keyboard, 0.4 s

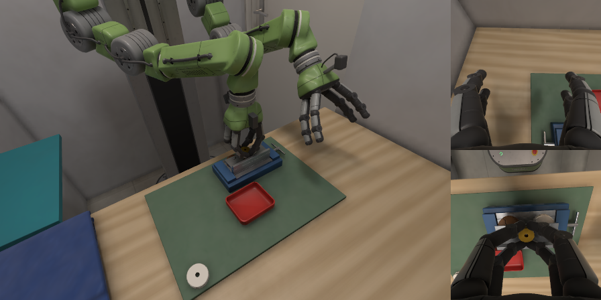R 15 413 463, 0 100 0, 88 0 48, 1, tips 19 -8 145, 18 9 146, -18 7 146, -18 -7 146. L 231 333 432, 35 71 -61, -87 0 -49, 126, tips 18 74 147, 18 -74 147, -18 -74 147, -18 74 147. Base. Camera 494, -6 66 75, 100 9 0

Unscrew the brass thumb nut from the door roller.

R> r6 e47 z12 thumb 0 -1 0 index 0 5 1 middle 0 2 1 ring 0 -1 1
